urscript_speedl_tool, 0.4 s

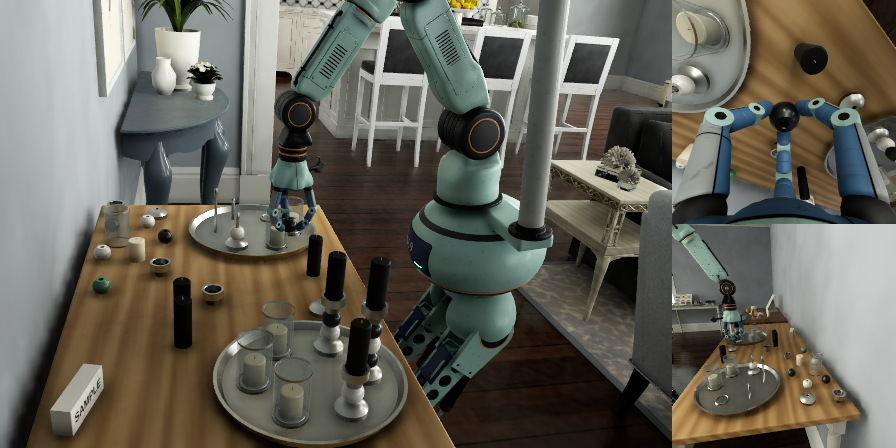R -58 518 1206, 1 100 0, 34 -1 -94, 29, tips 0 -23 146, 20 12 146, -19 10 145. Base. Camera 650, 4 39 92, 100 -9 0

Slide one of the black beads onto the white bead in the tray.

speedl(in_tool([-0.117, -0.185, -0.028, -0.01, -0.01, 0.11]), a=5)
rq_move(230)
set_thumb([0.000, 0.000, 0.000])
set_index([0.001, -0.004, 0.000])
set_middle([0.000, 0.003, 0.003])
set_base([0.000, 0.000, 0.000])
